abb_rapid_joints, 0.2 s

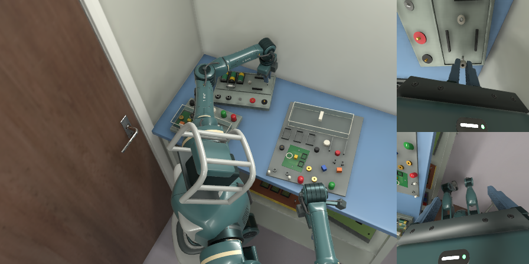R joints 116 39 -87 119 -63 96 -97, 334 -113 1103, 0 0 -100, 0 -100 0, 110. L joints 95 85 -100 68 -88 85 -56, 377 642 927, 0 0 -100, 62 78 0, 14. Torso joints 383. Base. Camera 93 -585 2477, -4 55 -84, 98 -15 -15
T_ROB_R: MoveAbsJ [115.7,38.5,-87.1,119.4,-63.1,96.1,-97.0], vmax, fine, tool0;
T_ROB_R: g_MoveTo 110.0;
T_ROB_L: MoveAbsJ [94.6,85.0,-99.8,68.1,-87.6,85.3,-55.5], vmax, fine, tool0;
T_ROB_L: g_MoveTo 14.0;
Set_torso [383.2];
Set_base [0.0,0.0,0.0];

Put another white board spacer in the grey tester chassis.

T_ROB_L: MoveAbsJ [92.8,84.7,-100.6,67.8,-86.7,82.9,-55.6], vmax, fine, tool0;
T_ROB_L: g_MoveTo 0.2;
Set_base [0.2,0.1,0.0];
